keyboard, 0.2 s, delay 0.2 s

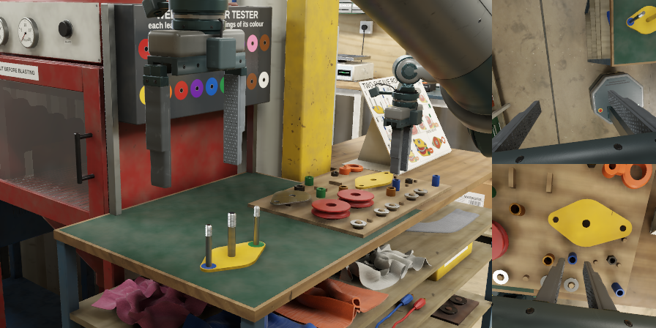R 413 403 1557, 0 100 0, 65 0 76, 35. L -56 192 739, 0 100 0, 58 0 81, 128. Base. Camera 474, 0 25 97, 100 -2 0

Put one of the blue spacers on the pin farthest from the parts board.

R> f15 w1
